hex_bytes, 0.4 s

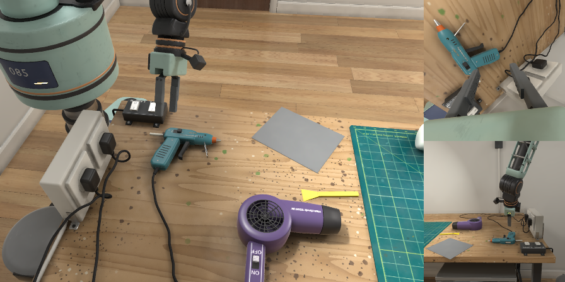R -113 510 558, -11 83 -54, -34 -54 -77, 55. Camera 629, -2 74 68, 100 2 0

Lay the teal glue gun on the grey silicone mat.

8A66DE8A9B0997A78150B
